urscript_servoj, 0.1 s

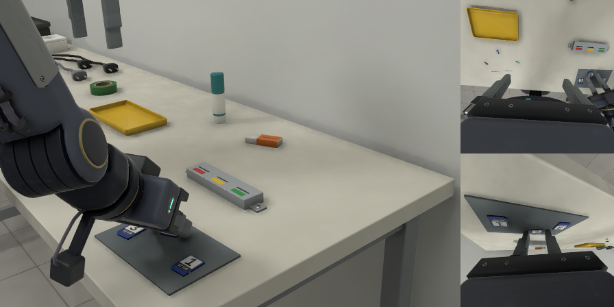R joints -11 16 -42 141 105 32 21, 389 -237 869, 62 33 -71, -46 89 0, 32. L joints -35 30 -1 80 -16 83 37, 445 26 1056, 0 0 -100, 0 -100 0, 110. Torso joints 461. Camera 120 -733 1197, 55 74 -39, 79 -61 -4
servoj([-0.1942, 0.2767, -0.7329, 2.4636, 1.8396, 0.5505, 0.3618]) # right
rq_move(180) # right
servoj([-0.6024, 0.5151, -0.0186, 1.3913, -0.2837, 1.4401, 0.6524]) # left
rq_move(0) # left
set_torso([0.461])

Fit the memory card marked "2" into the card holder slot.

rq_move(187) # right
